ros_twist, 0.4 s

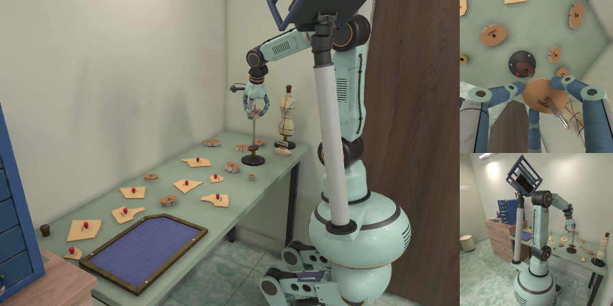R 376 -101 232, 21 -24 -95, 14 -95 27, 48, tips 0 -28 145, 32 13 146, -30 13 146. Base. Camera -317 1100 631, 52 -76 -39, -83 -56 0

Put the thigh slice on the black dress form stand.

twist: {linear: {x: 0.002, y: -0.001, z: -0.162}, angular: {x: -0.16, y: -0.04, z: 0.00}}
gripper: {position: 0.033}
thumb: {thumb_x: 0.000, thumb_y: 0.000, thumb_z: 0.000}
index: {index_x: 0.000, index_y: 0.000, index_z: 0.000}
middle: {middle_x: -0.001, middle_y: 0.002, middle_z: 0.002}
cmd_vel: {linear: {x: 0.000, y: 0.000}, angular: {z: 0.000}}
